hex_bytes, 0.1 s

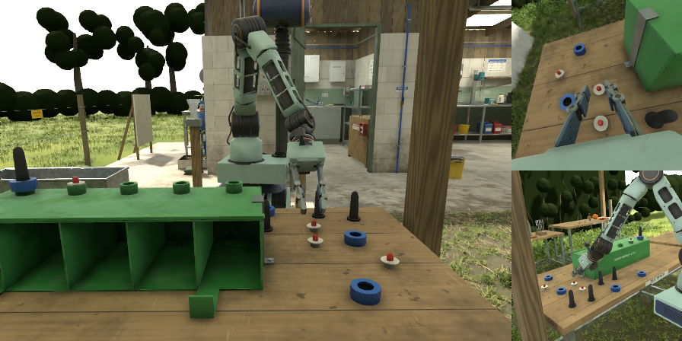R 135 258 785, 2 64 -76, -100 1 -2, 34. Base. Camera 350, 0 21 98, 100 1 0

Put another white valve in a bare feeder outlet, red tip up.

7D77F78AC800800800D14800800800
